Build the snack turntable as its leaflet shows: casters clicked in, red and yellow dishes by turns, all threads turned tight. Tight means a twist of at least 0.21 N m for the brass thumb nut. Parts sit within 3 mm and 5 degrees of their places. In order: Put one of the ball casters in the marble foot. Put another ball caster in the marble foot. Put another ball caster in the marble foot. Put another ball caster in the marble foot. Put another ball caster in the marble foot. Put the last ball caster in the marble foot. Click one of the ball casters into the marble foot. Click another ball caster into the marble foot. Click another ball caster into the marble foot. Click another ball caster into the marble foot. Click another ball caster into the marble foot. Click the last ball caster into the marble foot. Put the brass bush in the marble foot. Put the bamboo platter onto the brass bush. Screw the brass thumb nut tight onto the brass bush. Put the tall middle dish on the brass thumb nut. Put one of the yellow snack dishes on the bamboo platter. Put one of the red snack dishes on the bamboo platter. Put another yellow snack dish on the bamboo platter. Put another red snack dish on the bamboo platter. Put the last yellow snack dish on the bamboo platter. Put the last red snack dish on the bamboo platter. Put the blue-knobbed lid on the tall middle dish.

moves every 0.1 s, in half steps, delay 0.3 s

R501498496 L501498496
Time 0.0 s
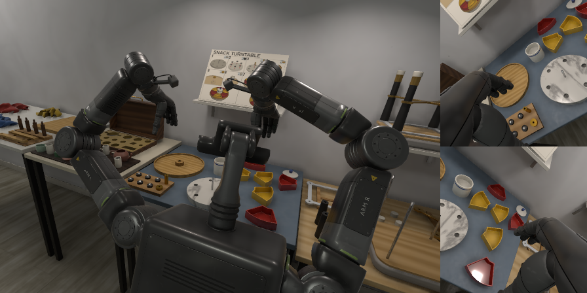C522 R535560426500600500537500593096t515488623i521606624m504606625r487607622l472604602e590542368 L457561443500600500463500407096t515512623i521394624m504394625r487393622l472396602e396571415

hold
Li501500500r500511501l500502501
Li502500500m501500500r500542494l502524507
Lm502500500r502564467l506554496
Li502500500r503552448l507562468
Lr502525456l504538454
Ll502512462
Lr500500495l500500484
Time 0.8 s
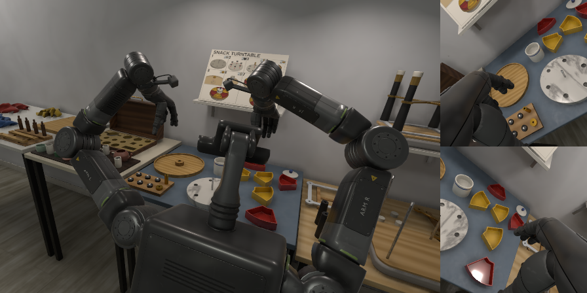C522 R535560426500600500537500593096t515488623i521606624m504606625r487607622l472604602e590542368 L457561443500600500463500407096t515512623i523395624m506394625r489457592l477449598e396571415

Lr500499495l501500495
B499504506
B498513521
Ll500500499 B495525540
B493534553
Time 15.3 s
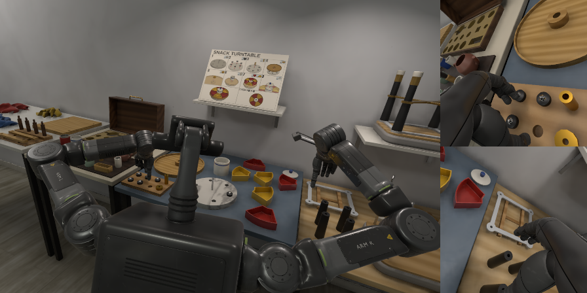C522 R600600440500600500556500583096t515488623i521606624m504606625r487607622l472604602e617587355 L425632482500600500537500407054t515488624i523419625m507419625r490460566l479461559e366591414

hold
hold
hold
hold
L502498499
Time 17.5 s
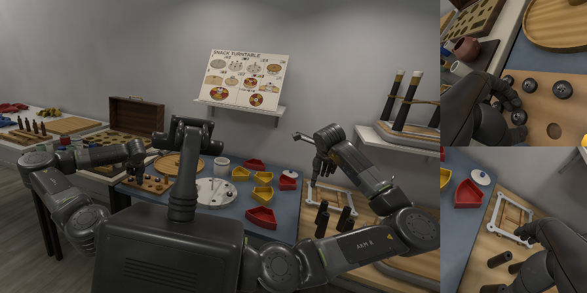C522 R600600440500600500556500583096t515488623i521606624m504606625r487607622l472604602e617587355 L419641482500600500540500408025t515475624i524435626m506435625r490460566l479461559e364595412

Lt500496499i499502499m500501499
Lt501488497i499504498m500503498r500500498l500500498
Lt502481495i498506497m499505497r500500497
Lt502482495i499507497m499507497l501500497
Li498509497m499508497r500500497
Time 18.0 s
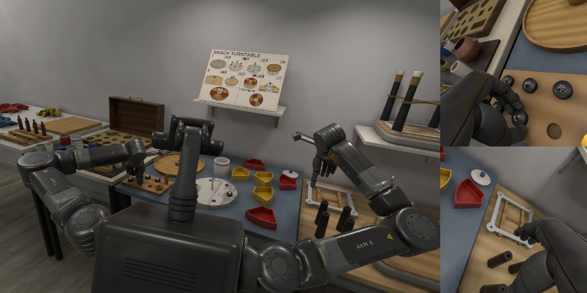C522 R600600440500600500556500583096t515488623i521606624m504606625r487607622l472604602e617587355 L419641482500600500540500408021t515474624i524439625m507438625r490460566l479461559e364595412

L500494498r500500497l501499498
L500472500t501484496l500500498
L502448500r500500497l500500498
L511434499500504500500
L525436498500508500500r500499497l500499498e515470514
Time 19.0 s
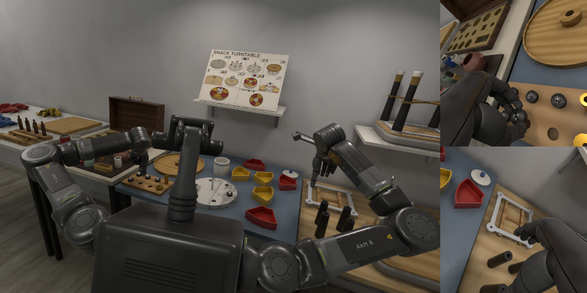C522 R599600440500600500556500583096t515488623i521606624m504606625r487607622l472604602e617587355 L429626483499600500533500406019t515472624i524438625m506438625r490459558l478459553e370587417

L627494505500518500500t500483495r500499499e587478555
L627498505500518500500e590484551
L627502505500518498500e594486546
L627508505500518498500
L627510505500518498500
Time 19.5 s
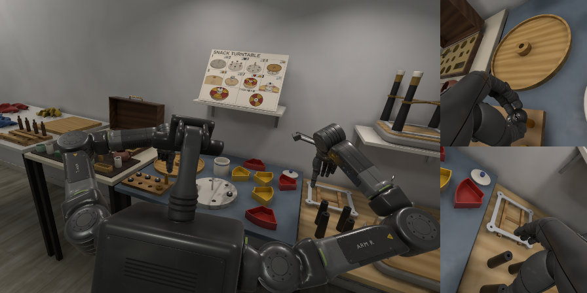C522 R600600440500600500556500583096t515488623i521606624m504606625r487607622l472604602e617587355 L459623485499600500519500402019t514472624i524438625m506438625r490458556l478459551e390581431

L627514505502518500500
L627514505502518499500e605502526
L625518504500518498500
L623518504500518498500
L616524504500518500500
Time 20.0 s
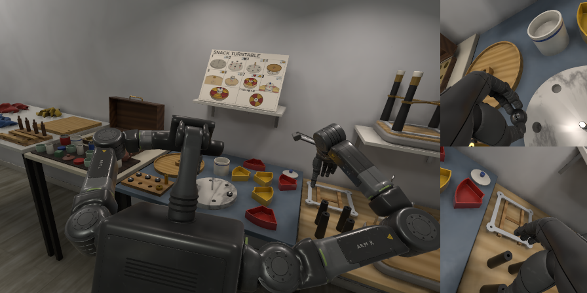C522 R600600440500600500556500583096t515488623i521606624m504606625r487607622l472604602e617587355 L490626486499600500504500400019t514472624i523438625m506438625r490458556l478459551e414580440

L606524504502516499500
L583524504502514499500e578516501
L555520501502510499500
L527512500
hold
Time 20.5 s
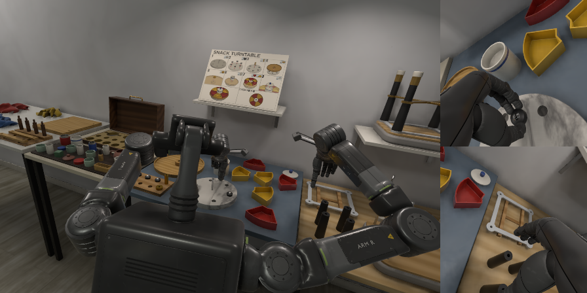C522 R600600440500600500556500583096t515488623i521606624m504606625r487607622l472604602e617586355 L517632487499600500491500400019t514472624i523438625m506438625r490458556l478459551e437584442

hold
hold
hold
hold
L496496499
L494496499
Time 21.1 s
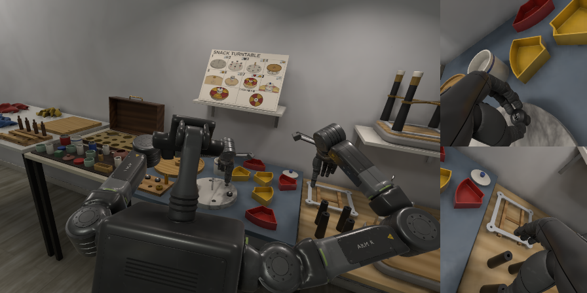C522 R600600440500600500556500583096t515488623i521606624m504606625r487607622l472604602e617586355 L520634488500600501488501401019t514472624i523438625m506438625r490458556l478459551e440585442

hold
hold
Lt502484496r499499500
hold
L498500500
L500506498
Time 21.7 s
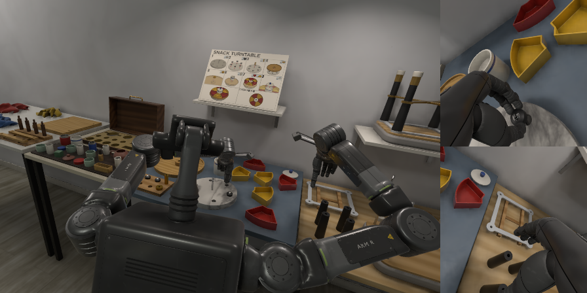C522 R600600440500600500556500583096t515488623i521606624m504606625r487607622l472604602e617587355 L520634488500600501488501401019t514472624i523438625m506438625r490458556l478459551e439585442

L500512498
L501516496
L499516498
L499514498
L499510498
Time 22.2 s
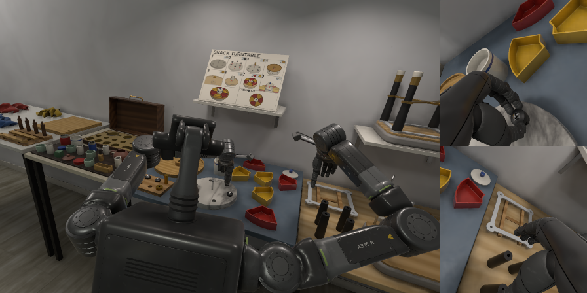C522 R600600440500600500556500583096t515488623i521606624m504606625r487607622l472604602e617587355 L520636488500600501488501401019t514472624i523439625m506438625r490457556l478459551e440586442

hold
hold
hold
hold
hold
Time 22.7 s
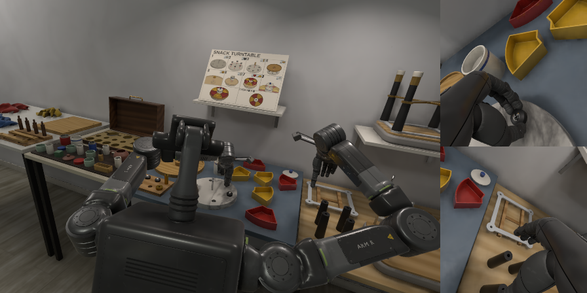C522 R600600440500600500556500583096t515488623i521606624m504606625r487607622l472604602e617586355 L520638488500600501488501401019t514472624i523439625m506438625r490457556l478459551e440587442

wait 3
L499500498t501491498i499504499m500504499
Lt501500500i500501500m500501500
Lt500501500i500499500m500499500
Lt500502500i500498500m500498500
Lt500502500i500498500m500498500
L499496498t500503500i500497500m500497500
L498474500t500507500i500491500m500490500r500501502l500500502
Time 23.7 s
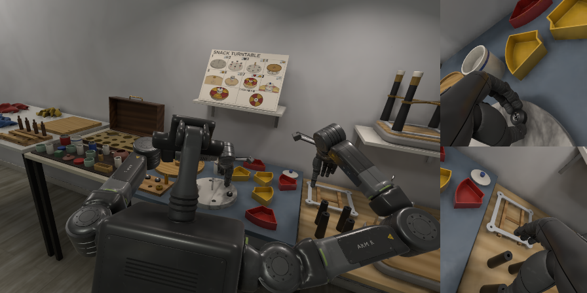C522 R600600440500600500556500583096t515488623i521606624m504606625r487607622l472604602e617587355 L520639487500600501488501401022t514474624i524437625m505436625r490457556l478459551e440587442

L494452500t501513500i500486500m500486500r500502506l500501503
L474438504500496500500i500486500m501486500r500501505l501502506
L447442507500492500500
L415452510500486500500i500496500r500500502l500500503e439472497
L391466508498484500500r500500502l500500502e415476495
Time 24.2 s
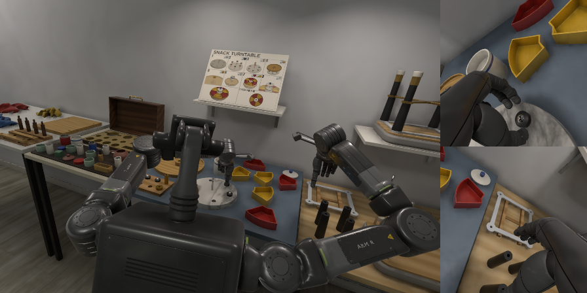C522 R600600440500600500556500583096t515488623i521606624m504606625r487607622l472604602e617586355 L519632488499600501489501401047t515485624i524423626m506422626r490459561l478460554e439585442

L377478505498484500500
L372486501500484500500r500500502l501501502
L373494497500484500500l501500501
L375498498500484500500r500500502l501500501e400502479
L377502498500484500500r500501501
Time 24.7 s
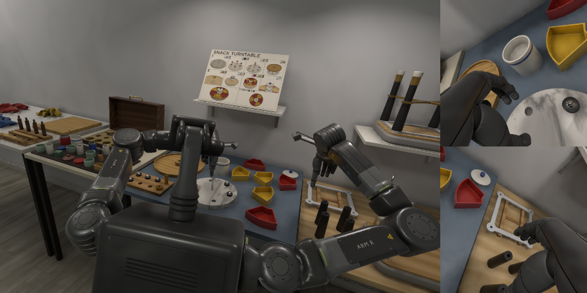C522 R600600440500600500556500583096t515488623i521606624m504606625r487607622l472604602e617587355 L495625490500600500501500400054t515488624i524419626m506419626r490459564l478461558e419580440

L375502498500484502500
L375504496498484501500r500501501
L373506495498484500500e411516461
L375510496500484500500e414514456
L373510495500484500500
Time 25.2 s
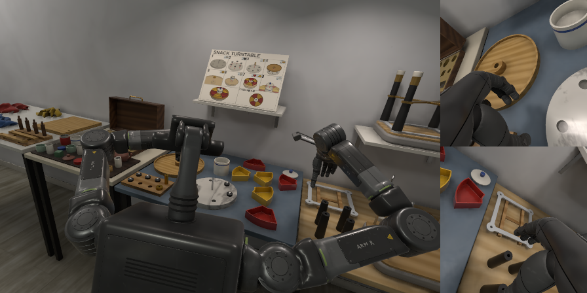C522 R600600440500600500556500583096t515488623i521606624m504606625r487607622l472604602e617587355 L466625489500600500514500401054t515488624i524419626m506419626r490460566l479461559e395582434

L375512496500484500500
L375512496500484500500
L376514494500484502500
L378516494498484501500e436526443
L384518496500484500500e446522445
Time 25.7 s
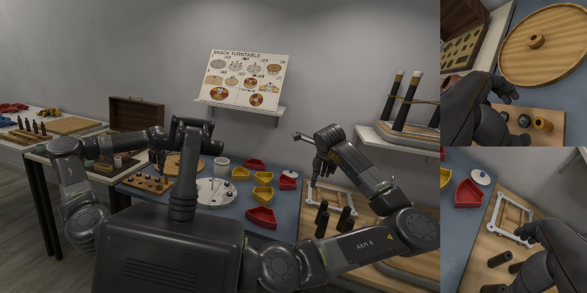C522 R600600440500600500556500583096t515488623i521606624m504606625r487607622l472604602e617587355 L436628488500600500527500404054t515488624i524419626m506419626r490460566l479461559e375588422

L394518496500486500500
L417518496500490500500
L441516496500492500500
L469510499
hold
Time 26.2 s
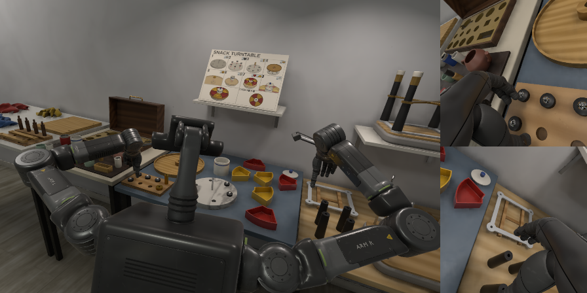C522 R599600440500600500556500583096t515488623i521606624m504606625r487607622l472604602e617587355 L410633487500600500538500407054t515488624i524419626m506419626r490460566l479461559e362594409

hold
L500496498
hold
L501504496t500495500i500505500m500505500
L501518496
L501530496500500502500t500495500i500505500m500505500
L500532498t500496500i500506500m500505500
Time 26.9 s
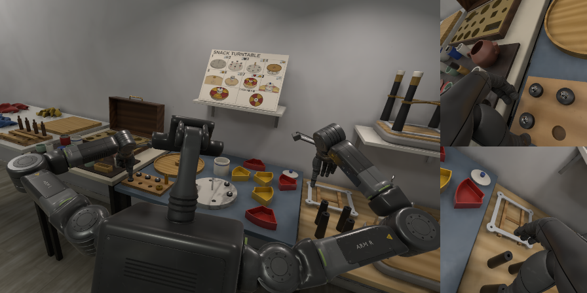C522 R599600440500600500556500583096t515488623i521606624m504606625r487607622l472604602e617587355 L406634487500600500540500408054t515488624i524419626m506419626r490460566l479461559e361595407

L500524498t500496500i500506500m500506500
Lt500496500i500506500m500506500
Lt500496500i500506500m500506500
Lt500496500i500506500m500506500
Lt500496500i500506500m500506500
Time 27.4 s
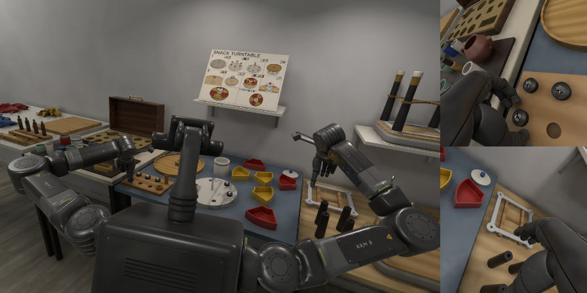C522 R599600440500600500556500583096t515488623i521606624m504606625r487607622l472604602e617587355 L407641487499600500540500408038t515481624i524429626m506428626r490460566l479461559e360597408

Lt500495500i500506500m500506500
Lt500495500i500506500m500506500
Lt500495500i500507500m500506500
Lt500499499i500503499m500502499
Lt500492498i499504498m500504498r500500499l500500499
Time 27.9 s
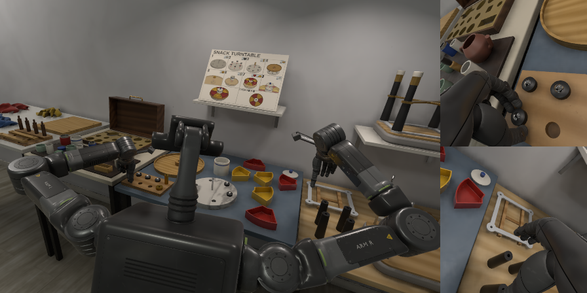C522 R599600440500600500556500583096t515488623i521606624m504606625r487607622l472604602e617587355 L407641487499600500540500408023t515475625i524437626m506437626r490460566l479461559e360597407

Lt501485496i498506497m499506497r500500497l500500497
Lt501481495i498508497m499508496
Lr500500497
Li499510497m500508496r500500497l501499498
Lm500508497l501499498
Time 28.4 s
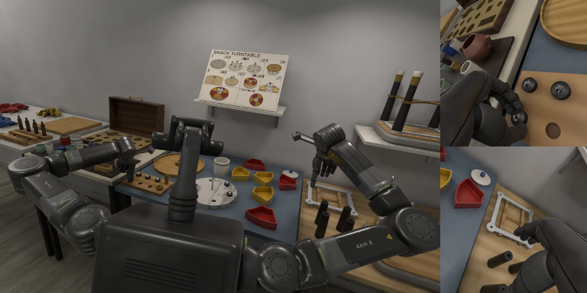C522 R599600440500600500556500583096t515488623i521606624m504606625r487607622l472604602e617587355 L407641487499600500540500408019t515473624i523439625m506439625r490460564l479461557e360597408

Lr500500497l501499498
L500484498i498509497r500499497l500500498
L500458498
L507442496500502500500r500499497l500500498
L521442491500506500500e508476508
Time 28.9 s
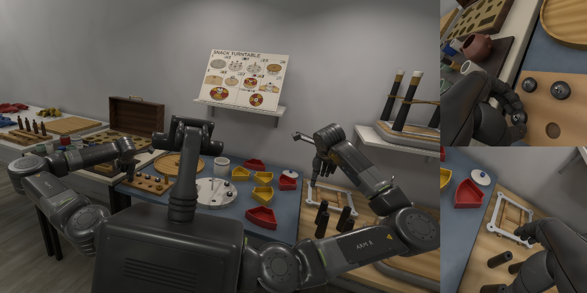C522 R599600440500600500556500583096t515488623i521606624m504606625r487607622l472604602e617587355 L407640487499600500540500408019t515473624i524440625m506439625r490460560l479460554e360597407

L546454482500512500500e512476511
L572460475500518500500r500499499l500499499e518474519
L595470466500522500500e525478531
L606474462500524500500e533478535
L613482460500526500500t502482495r500499499l500499499e540474539
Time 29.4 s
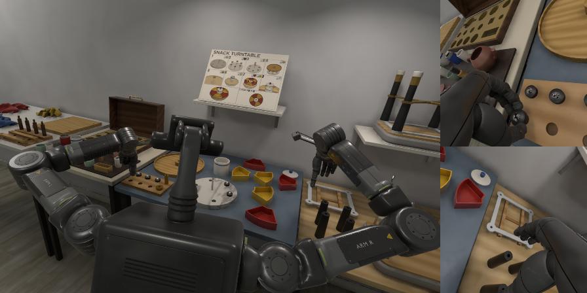C522 R599600440500600500556500583096t515488623i521606624m504606625r487607622l472604602e617587355 L414629484499600500533500406019t515473624i524440625m506439625r490459557l478459552e363592409

L613484460500526500500e543474542
L613488460500524498500e549474543
L611490460500524498500e555476545
L613494460500524498500e559472544
L613496460500526500500
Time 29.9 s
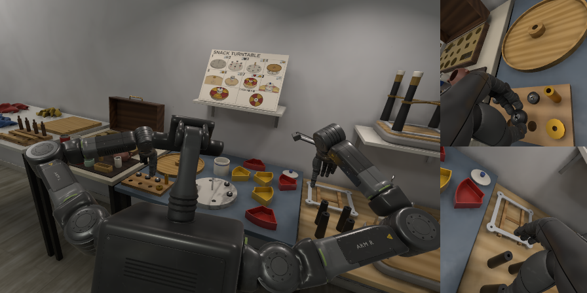C522 R600600440500600500556500583096t515488623i521606624m504606625r487607622l472604602e617587355 L440625476499600500514500401019t515473624i524440625m506439625r490458556l478458551e372586418

L611498461500526500500
L611500460498526500500
L611504460499524498500e579482540
L611506460500524498500
L611508461500524498500
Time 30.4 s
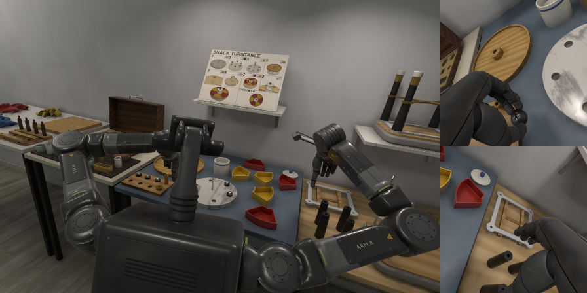C522 R600600440500600500556500583096t515488623i521606624m504606625r487607622l472604602e617587355 L467624467499600500493500400019t515473624i524440625m506439625r490458556l478458551e387581429

L611512461500524500500
L604518464500524500500e588496528
L597524464500524500500
L575526471500520498500
L550530480500514498500
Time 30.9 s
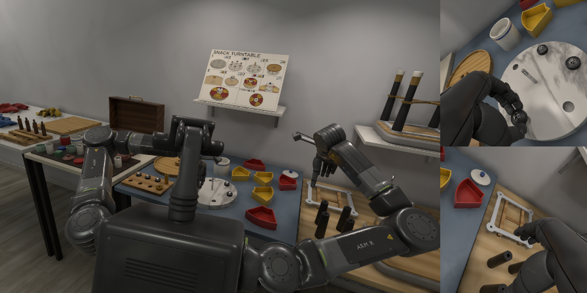C522 R600600440500600500556500583096t515488623i521606624m504606625r487607622l472604602e617587355 L494627458499600500474500403019t515473624i524440625m506439625r490458556l478458551e408578437

L525524490500508498500
L510514494
hold
hold
hold
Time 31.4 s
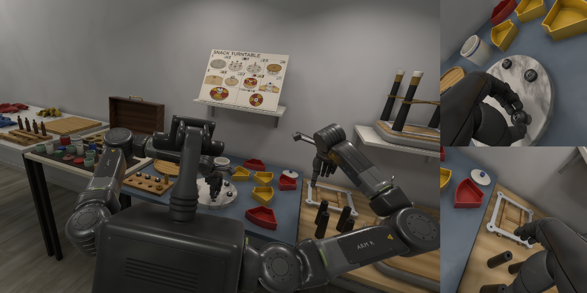C522 R600600440500600500556500583096t515488623i521606624m504606625r487607622l472604602e617587355 L506634454499600500464500407019t515473624i524440625m506439625r490458556l478458551e417580440

L496506501
L496514501
L496518501
L498516500
L498512500
L499510498
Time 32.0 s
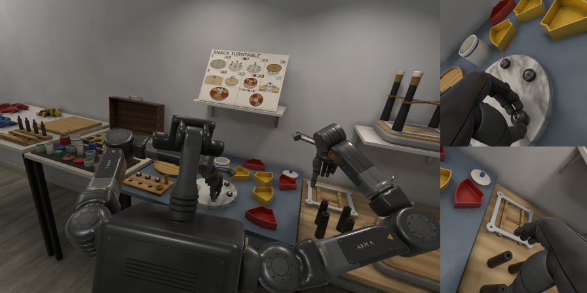C522 R600600440500600500556500583096t515488623i521606624m504606625r487607622l472604602e617587355 L505636454500600500464500407019t515473624i524440625m506439625r490458556l478458551e417582441

hold
hold
hold
L498498500t501486497i499507498m500506498
L498500500t500495499i500502499m500502499
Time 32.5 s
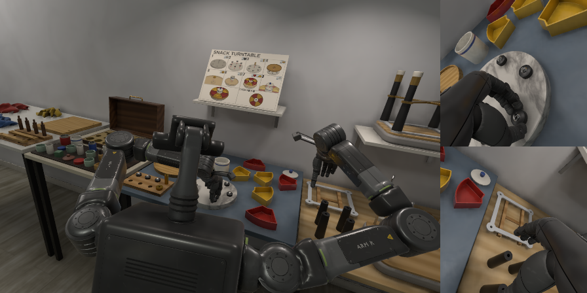C522 R600600440500600500556500583096t515488623i521606624m504606625r487607622l472604602e617587355 L505638454500600500464500407019t515473624i524440625m506439625r490458556l478458551e417583441

Lt500501500i500499500m500499500
Lt500501500i500499500m500499500
Lt500502500i500498500m500498500
L496496499t500502500i500498500m500498500
L497476497t500505500i499492500m500492500r500501502l500501501e499486496
L496450499t500510500i500487500m500487500r500503503l501503503e494472490
L482428508t500514500i500483500m500484500r500502506l501503506e479464485
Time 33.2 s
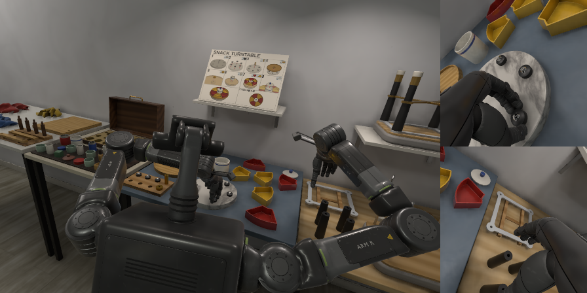C522 R600600440500600500556500583096t515488623i521606624m504606625r487607622l472604602e617587355 L505639454500600500464500407024t515476624i524437626m506436626r490458556l478458551e417583441

L463422518t500509500i500488500l501501504
L432436535t500503500r500500503l500500502
L408454547r500500502l500500502
L391476556r500500502l501501503
L387490557r500500502e400526469
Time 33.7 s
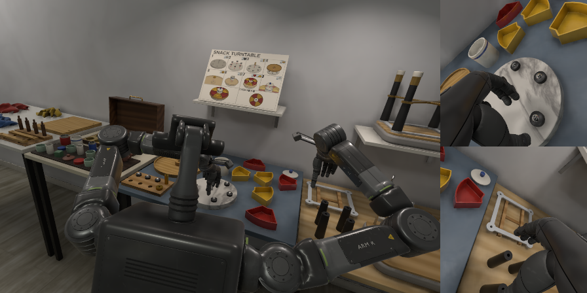C522 R600600440500600500556500583096t515488623i521606624m504606625r487607622l472604602e617586355 L499625457500600500464500407054t515488624i524419626m506419626r490460562l479461556e410577438

L389502557r500500502l500500502e408526465
L389508557r500500502
L389514557500502500500
L387520557
L389524557
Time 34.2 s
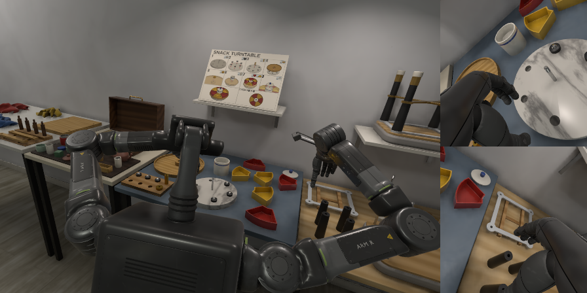C522 R600600440500600500556500583096t515488623i521606624m504606625r487607622l472604602e617587355 L474623471500600500464500407054t515487624i524419626m506419626r490460565l479461559e387583430

L391526556e446532462
L399530551e453526464
L408530545e463522468
L430530534
L453526525
